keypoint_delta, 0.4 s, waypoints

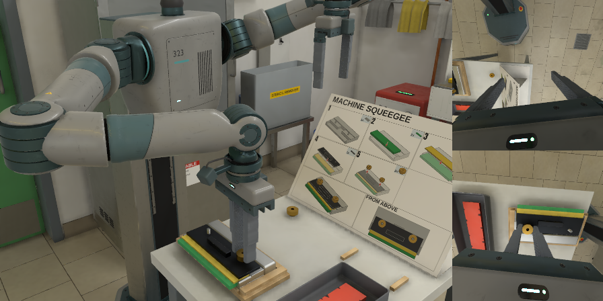R 25 515 700, 0 100 0, -54 0 84, 29. L 280 283 1145, 0 100 0, 66 0 75, 128. Base. Camera 579, -1 39 92, 100 2 0

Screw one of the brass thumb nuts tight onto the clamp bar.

R501500499508499489490499513 L500500500500500501500500501 B500500500
